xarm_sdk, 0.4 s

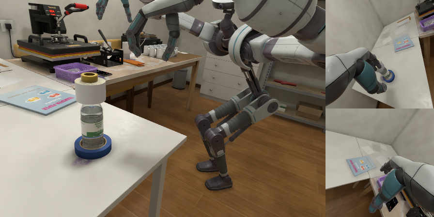R 809 67 381, 0 0 -100, 100 0 0, 119, tips 21 -14 152, 30 130 154, 6 130 155. L 705 592 315, 10 -1 -100, -98 18 -10, 58, tips 22 -18 153, 30 -97 155, 6 -97 155. Camera 806 1179 410, -23 -88 -41, -97 20 10
right.set_servo_cartesian([809.2, 66.6, 380.7, 180.0, 0.0, 90.0])
right.set_gripper_position(850)
right.move_thumb(21.3, -13.5, 151.9)
right.move_index(30.0, 129.6, 153.6)
right.move_middle(5.7, 130.2, 154.5)
left.set_servo_cartesian([704.6, 592.2, 315.3, -174.4, 0.2, -100.5])
left.set_gripper_position(418)
left.move_thumb(21.6, -18.4, 153.4)
left.move_index(29.8, -97.2, 154.5)
left.move_middle(5.8, -97.3, 154.7)

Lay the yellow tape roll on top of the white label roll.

right.set_servo_cartesian([809.9, 66.6, 380.2, 180.0, 0.0, 90.0])
left.set_servo_cartesian([703.8, 591.4, 314.6, -175.0, -0.1, -100.7])
left.set_gripper_position(416)
left.move_thumb(21.0, -18.1, 153.4)
left.move_index(29.8, -97.3, 154.5)
